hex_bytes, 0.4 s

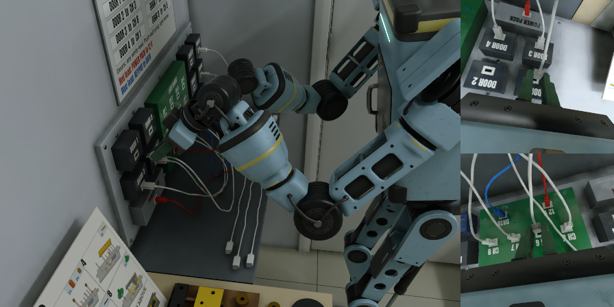R -136 635 1026, -69 71 13, -18 0 -98, 15. L -186 545 760, -70 71 12, -18 0 -98, 15. Base. Camera 1630, -3 59 81, 100 5 0

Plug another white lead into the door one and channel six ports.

7CD7FF83C800800800FFF7D87FF82F800800800FFF800800800
